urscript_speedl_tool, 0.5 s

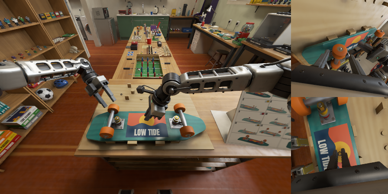R 7 392 260, -38 93 0, 0 0 100, 12. L -182 360 323, 56 67 -48, 77 -64 -1, 63. Base. Head 0 45. Camera 470, 0 71 71, 100 0 0

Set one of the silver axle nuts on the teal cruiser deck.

speedl(in_tool([-0.002, -0.002, 0.009, 0.02, 0.00, -0.01]), a=5) # right
rq_move(254) # right
speedl(in_tool([0.000, 0.000, 0.000, 0.00, 0.00, 0.00]), a=5) # left
rq_move(110) # left
set_base([0.000, 0.000, 0.000])
set_head([0.00, 0.00])
